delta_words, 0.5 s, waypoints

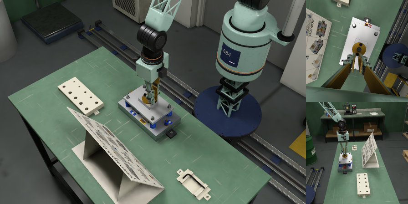R -12 1045 950, 0 100 1, 60 -1 80, 12. Base. Camera 1198, -1 75 66, 100 1 0

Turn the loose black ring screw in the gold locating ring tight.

R left 9 near 5 tipnear 1 cw 47 close 12 B500500500
